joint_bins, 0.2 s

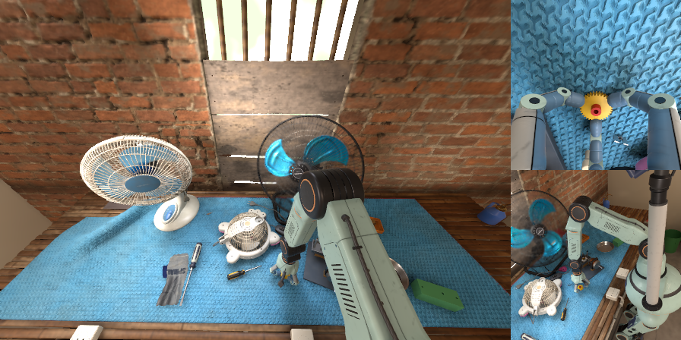R joints -10 53 115 -9 7 -16, 393 79 721, 0 0 -100, 82 57 0, 36, tips 0 -26 132, 23 13 132, -23 13 132. Torso joints 302. Base. Camera 57 211 1569, 80 1 -60, 1 -100 0

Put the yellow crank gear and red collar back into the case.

128 128 128 128 128 128 39 128 128 128 128 128 128 128 128 128 128 128 128 128
